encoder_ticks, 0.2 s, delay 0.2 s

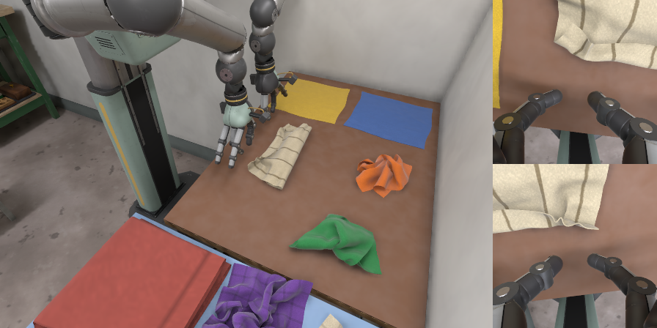R joints 105 18 -121 122 -63 -9 -76, 427 -78 867, 14 -1 -99, -8 -100 0, 26, tips 0 -22 145, 23 102 129, 0 21 146, -23 102 129. L joints 106 25 -123 126 -62 -11 -79, 424 115 865, 15 1 -99, 9 -100 0, 27, tips 0 23 145, 23 -102 129, 0 -21 147, -23 -103 129. Torso joints 726. Base. Camera 737 -655 1429, -34 63 -70, 89 45 -2
3245,2257,676,3436,1333,1948,1186,26,0,-22,145,23,102,129,0,21,146,-23,102,129,3252,2328,652,3476,1341,1920,1153,27,0,23,145,23,-102,129,0,-21,147,-23,-103,129,726,0,0,2048

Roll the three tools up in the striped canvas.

3247,2255,687,3390,1330,2001,1269,26,0,-23,144,23,102,129,0,21,146,-23,102,129,3276,2372,642,3476,1346,1966,1158,26,0,23,145,23,-102,129,0,-22,147,-23,-103,128,726,0,0,2048
